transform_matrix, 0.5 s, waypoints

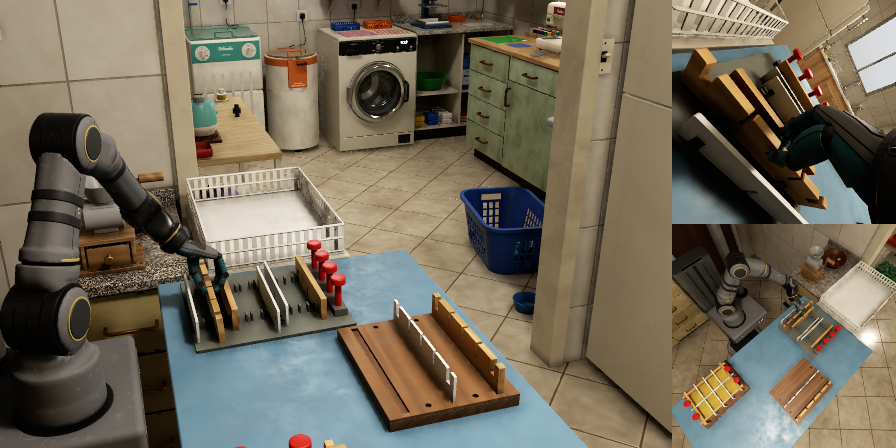R 335 317 61, 5 -17 -98, 100 0 5, 9, tips 13 28 105, 20 50 106, 5 50 106. Base. Camera 190 -1015 752, 28 88 -39, 95 -31 -2
matrix: 0.012 0.999 0.051 0.335 0.986 -0.003 -0.168 0.317 -0.168 0.052 -0.984 0.061; gripper: 0.009; thumb: 0.013 0.028 0.105; index: 0.020 0.050 0.106; middle: 0.005 0.050 0.106
base: 0.000 0.000 0.000

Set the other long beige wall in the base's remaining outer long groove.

matrix: 0.011 0.999 0.050 0.335 0.984 -0.002 -0.179 0.317 -0.179 0.051 -0.983 0.111; gripper: 0.000; thumb: 0.013 0.034 0.103; index: 0.020 0.047 0.105; middle: 0.005 0.047 0.105
base: 0.000 0.000 -0.001
